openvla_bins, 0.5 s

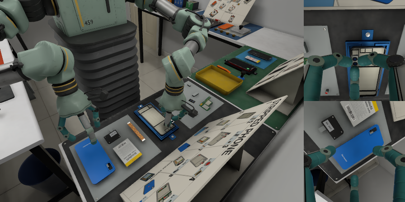R -205 103 504, 17 87 47, -33 50 -80, 79, tips 0 -48 146, 41 24 146, -41 24 146. L 73 76 618, 0 74 67, -37 62 -69, 12, tips 0 16 133, 11 -7 132, -12 -6 133. Base. Camera 517, 1 -72 -70

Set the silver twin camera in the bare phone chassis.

128 128 128 128 128 128 144 128 128 128 128 128 128 128 128 128 127 128 128 130 127 128 0 128 128 128 128 128 128 128 128 128 128 128 128
